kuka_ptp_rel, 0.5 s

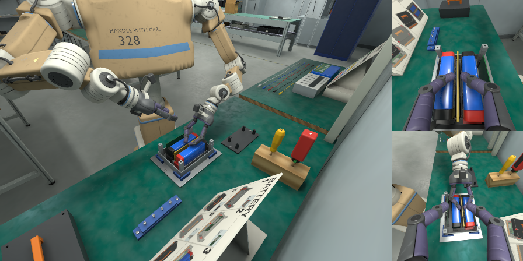R joints 66 25 -65 94 -67 12 138, 351 -3 242, -19 74 -64, 97 26 0, 35, tips 0 -26 146, 0 26 147. L joints 17 31 -40 105 -47 -24 126, 358 63 94, 30 -71 -64, -93 -37 -2, 9, tips 0 13 146, 0 -12 146. Torso joints 598. Base. Camera 845 -132 578, -70 33 -63, 41 91 2

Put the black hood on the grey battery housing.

R: PTP_REL {A1 -7.95, A2 14.88, A3 5.69, A4 6.65, A5 5.30, A6 -4.40, A7 3.61}
R: GRIP(35.0)
L: PTP_REL {A1 7.24, A2 4.25, A3 1.50, A4 5.99, A5 -9.10, A6 2.99, A7 11.57}
L: GRIP(62.5)
L: SET_thumb({thumb_x 0.0, thumb_y 27.1, thumb_z 0.1})
L: SET_index({index_x 0.0, index_y -27.8, index_z 0.0})
